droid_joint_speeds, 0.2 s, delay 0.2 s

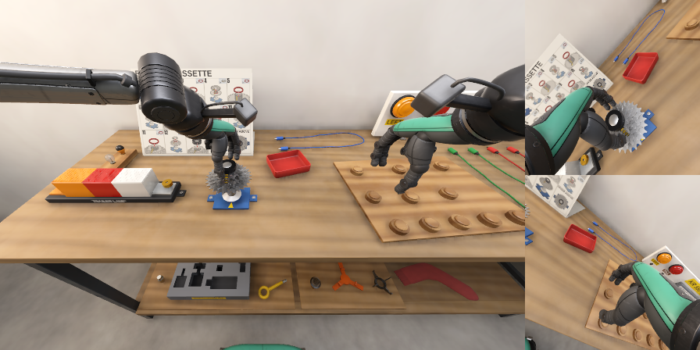R joints 116 84 -82 138 -101 84 -125, 411 -244 1053, 0 -1 -100, 100 0 0, 60, tips 15 9 124, 24 84 125, 6 85 125, -10 40 66, -22 39 59. L joints 134 47 -114 121 78 -61 65, 489 85 1013, 0 -1 -100, -97 24 0, 61, tips 15 -9 125, 24 -84 125, 6 -84 125, -10 -40 66, -22 -39 59. Torso joints 218. Base. Head 0 33. Camera 157 0 1275, 75 0 -67, 0 -100 0

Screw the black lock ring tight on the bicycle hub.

[0.01, -0.01, 0.01, -0.01, 0.01, 0.02, 0.00, 0.37, 0.000, 0.000, 0.000, 0.000, 0.000, 0.000, 0.000, 0.000, 0.000, 0.000, 0.000, 0.000, 0.000, 0.000, 0.000, -0.01, -0.77, -0.02, -0.58, 0.56, -1.01, 1.64, 0.37, 0.000, 0.000, 0.000, 0.000, 0.000, 0.000, 0.000, 0.000, 0.000, 0.000, 0.000, 0.000, 0.000, 0.000, 0.000, -0.005, 0.000, 0.000, 0.00, 0.00, 0.00]
